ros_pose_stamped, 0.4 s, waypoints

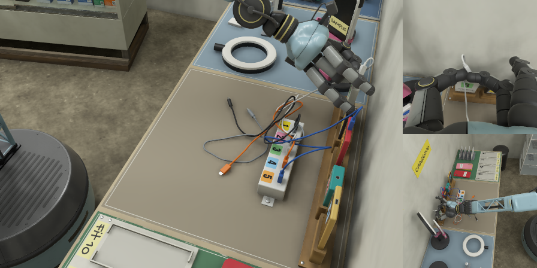R 1110 189 149, 92 -4 -39, 0 -99 11, 0, tips 0 -16 161, 30 94 176, 0 2 154, -30 95 176. Camera 1022 -598 721, -23 64 -73, 94 33 -1
pose: {position: {x: 1.1100, y: 0.1888, z: 0.1486}, orientation: {x: 0.833, y: 0.032, z: 0.550, w: 0.047}}
gripper: {position: 0.0000}
thumb: {thumb_x: 0.0000, thumb_y: -0.0161, thumb_z: 0.1615}
index: {index_x: 0.0303, index_y: 0.0943, index_z: 0.1763}
middle: {middle_x: 0.0000, middle_y: 0.0022, middle_z: 0.1536}
ring: {ring_x: -0.0303, ring_y: 0.0949, ring_z: 0.1762}

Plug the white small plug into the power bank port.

pose: {position: {x: 1.1099, y: 0.1888, z: 0.1482}, orientation: {x: 0.833, y: 0.032, z: 0.550, w: 0.047}}
gripper: {position: 0.0009}
thumb: {thumb_x: 0.0000, thumb_y: -0.0162, thumb_z: 0.1576}
index: {index_x: 0.0303, index_y: 0.1195, index_z: 0.1609}
middle: {middle_x: 0.0000, middle_y: 0.0142, middle_z: 0.1598}
ring: {ring_x: -0.0303, ring_y: 0.1178, ring_z: 0.1621}
